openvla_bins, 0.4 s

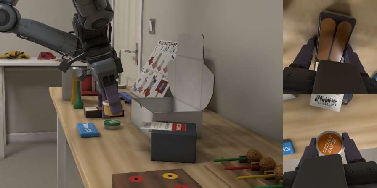R -70 30 973, 25 94 25, 29 17 -94, 54. L -136 66 1418, -3 99 17, 29 17 -94, 65. Base. Camera 1186, 3 -98 -17

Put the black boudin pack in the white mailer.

128 128 128 128 128 128 144 128 128 128 128 128 128 161 128 128 128
